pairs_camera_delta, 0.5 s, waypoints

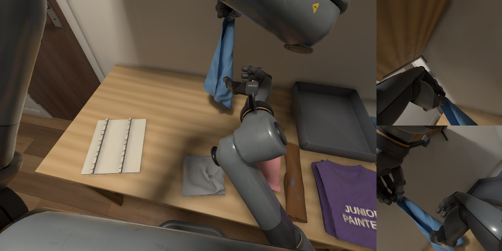R 132 -132 465, -46 -54 70, 88 -40 27, 44, tips 17 17 123, 26 77 124, 6 77 125, -15 77 121. L 104 -286 429, -33 12 94, 50 86 6, 0, tips 17 -37 124, 24 -50 125, 6 -48 124, -13 -48 121. Base. Head 8 55. Camera 580, 0 -57 -82

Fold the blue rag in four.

R: position x=+0 y=+0 z=+0 grip=+1 thumb thumb_x=+0 thumb_y=+0 thumb_z=+0 index index_x=+0 index_y=+0 index_z=+0 middle middle_x=+0 middle_y=+0 middle_z=+0 ring ring_x=+0 ring_y=+0 ring_z=+0 | L: position x=+0 y=+0 z=+0 thumb thumb_x=+2 thumb_y=-18 thumb_z=-7 index index_x=-1 index_y=+10 index_z=-4 middle middle_x=+0 middle_y=+5 middle_z=-2 ring ring_x=+0 ring_y=+0 ring_z=+0
